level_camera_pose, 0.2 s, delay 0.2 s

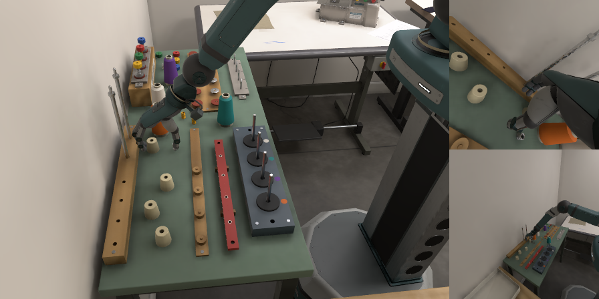R -170 612 697, 0 100 0, -100 0 -7, 69, tips 15 5 125, 21 89 125, 4 89 125. Base. Camera 1513, 0 67 74, 100 0 0
R458653424500600500400500493069t500500500i500500500m500500500 B500500500

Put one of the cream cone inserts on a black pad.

R456647428499600494400499503068t500499500
